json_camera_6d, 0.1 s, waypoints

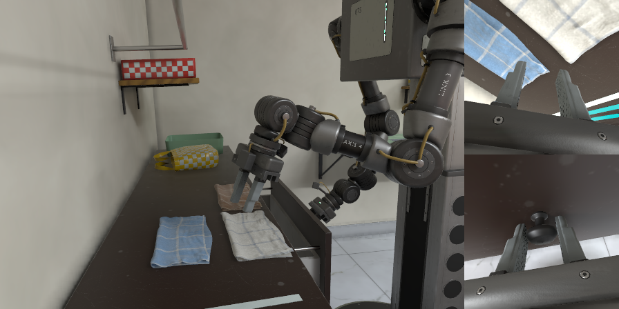R 251 259 1186, -79 61 2, -13 -19 97, 34. L 22 106 724, -34 93 15, 58 33 -75, 38. Base. Camera 1162, -4 -98 -20
{"right": {"position": [0.251, 0.259, 1.186], "rotation": [-0.597, -0.769, -0.230, -0.127, -0.193, 0.973], "gripper": 0.034}, "left": {"position": [0.022, 0.106, 0.724], "rotation": [0.745, 0.169, 0.645, 0.575, 0.325, -0.750], "gripper": 0.038}, "base": [0.000, 0.000, 0.000]}

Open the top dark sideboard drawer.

{"right": {"position": [0.291, 0.256, 1.195], "rotation": [-0.602, -0.763, -0.235, -0.126, -0.200, 0.972], "gripper": 0.000}, "left": {"position": [0.023, 0.106, 0.725], "rotation": [0.739, 0.172, 0.651, 0.581, 0.326, -0.745], "gripper": 0.038}, "base": [0.000, 0.000, 0.000]}
